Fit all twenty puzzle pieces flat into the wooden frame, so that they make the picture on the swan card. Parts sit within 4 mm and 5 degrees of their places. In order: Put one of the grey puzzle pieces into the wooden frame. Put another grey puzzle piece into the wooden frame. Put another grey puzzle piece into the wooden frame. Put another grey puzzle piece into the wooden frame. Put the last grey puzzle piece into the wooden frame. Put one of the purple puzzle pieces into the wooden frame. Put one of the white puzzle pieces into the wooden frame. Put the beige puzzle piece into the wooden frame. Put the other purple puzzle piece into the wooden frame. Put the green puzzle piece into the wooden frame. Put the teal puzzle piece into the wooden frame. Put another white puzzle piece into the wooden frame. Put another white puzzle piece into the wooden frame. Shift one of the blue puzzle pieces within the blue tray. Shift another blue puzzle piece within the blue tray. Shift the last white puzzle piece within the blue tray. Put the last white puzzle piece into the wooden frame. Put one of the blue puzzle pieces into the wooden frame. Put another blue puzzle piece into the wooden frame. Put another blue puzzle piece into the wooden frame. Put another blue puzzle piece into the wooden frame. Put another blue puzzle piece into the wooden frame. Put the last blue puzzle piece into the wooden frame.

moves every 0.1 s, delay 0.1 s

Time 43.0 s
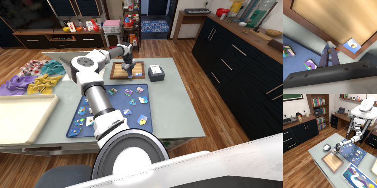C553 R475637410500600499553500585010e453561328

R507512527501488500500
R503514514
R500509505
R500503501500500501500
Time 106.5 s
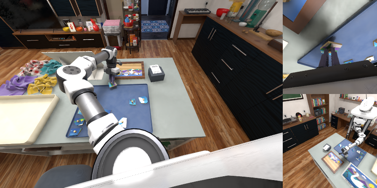C553 R439636385481593469584499446010e438562317

R500500527500537500500
R500500528501538500500
R500500528501538500500
R500500527501537500500
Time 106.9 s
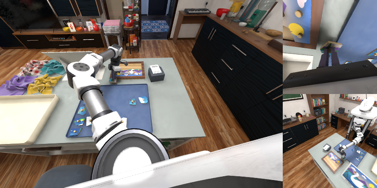C553 R439636398468593485541499409010e442562321

R500500527501537500500
R500500528500537500500
R500500528500537500500
R500500528501538500500
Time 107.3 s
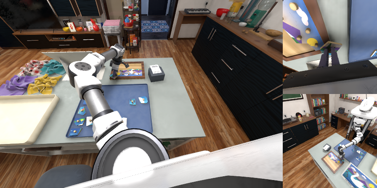C553 R439636408464593502493499400010e443562321

R500500528501538500500
R500501529500536500500
R500504532500531500500
R500506533501525500500
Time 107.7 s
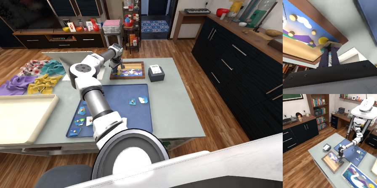C553 R438637422472593522437499423010e444567323

R500510524501515500500
R500512513
R500508506
R500503501
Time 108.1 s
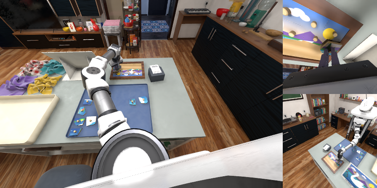C553 R438641431477593528423500436010e449572326

hold
hold
hold
R501501500
R502502501
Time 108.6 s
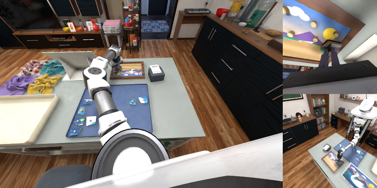C553 R438641431477593528424500435010e449572326

R502503501500501500500
R501503500
R500502500
R500503500
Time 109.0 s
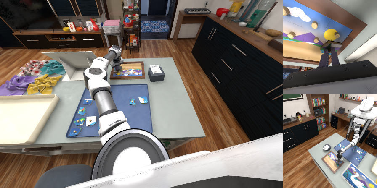C553 R439642432477593528423500436010e449573326

R500503499
R499503499
R498503499
R499504500
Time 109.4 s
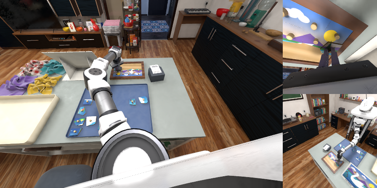C553 R439643431477593528423500436010e449573326

hold
hold
R500500500
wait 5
R499500499
R499500499500499500514
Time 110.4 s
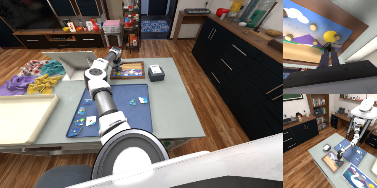C553 R439644431477593528423500436010e449574326

R499500499500499500509
hold
hold
R500499500
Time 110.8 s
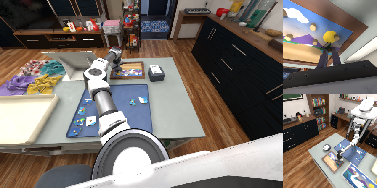C553 R438644431477593528424500435023e449573326

R501491498
R504483494
R510481479500502500500
R519485462500503500500
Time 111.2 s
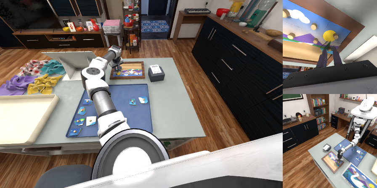C553 R440639429477593528423500436019e443568322

R523491449500505500505
R527497443499506500500
R528500441499506500500
R529501441499507500504
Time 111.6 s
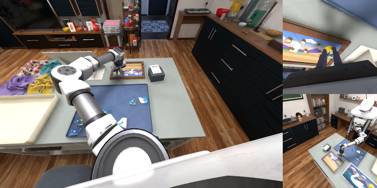C553 R450636407478593530419500442019e429556307

R529501441499507499500
R529501441499507499500
R528500441499507500500
R528500441499507500500
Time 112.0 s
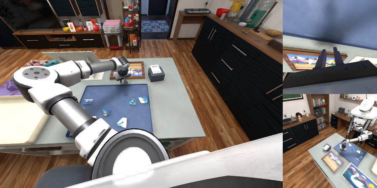C553 R463636381482593532413500451023e422548295

R529501441499506499500e486503477
R528501443499506499500e485513479
R525501450500505500500e491506485
R521502457500504500500
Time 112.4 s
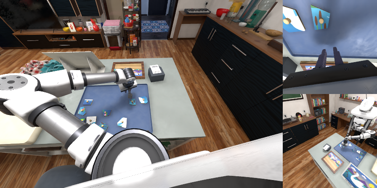C553 R475636356485593533409500459023e417549286

R516504469499502500505
R510506481
R505505491
hold
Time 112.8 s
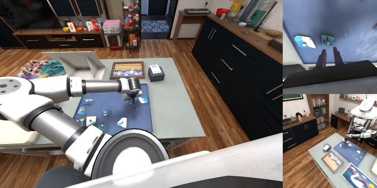C553 R481638345485593533408499461023e417549285

R500500499500500500497
hold
hold
hold
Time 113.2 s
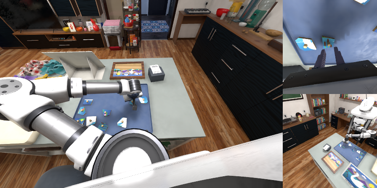C553 R481638344485593533408499461025e417549285

hold
hold
R500505501
R501511501
R501515500
